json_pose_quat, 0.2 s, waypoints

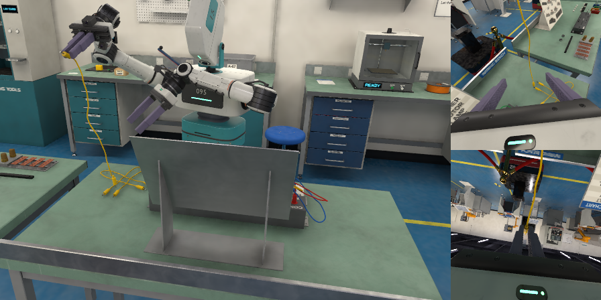R 660 -146 554, 90 23 -37, -26 96 -3, 12. L 490 -66 294, 62 -44 -65, -57 -82 0, 108. Base. Camera 1427 778 725, -82 -42 -39, -47 88 3
{"right": {"position": [0.660, -0.146, 0.554], "rotation": [0.558, -0.119, 0.819, 0.060], "gripper": 0.012}, "left": {"position": [0.490, -0.066, 0.294], "rotation": [0.128, 0.866, -0.270, 0.401], "gripper": 0.108}, "base": [0.000, 0.000, 0.000]}

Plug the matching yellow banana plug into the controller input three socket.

{"right": {"position": [0.658, -0.146, 0.589], "rotation": [0.560, -0.118, 0.818, 0.059], "gripper": 0.000}, "left": {"position": [0.489, -0.065, 0.295], "rotation": [0.129, 0.866, -0.271, 0.401]}}
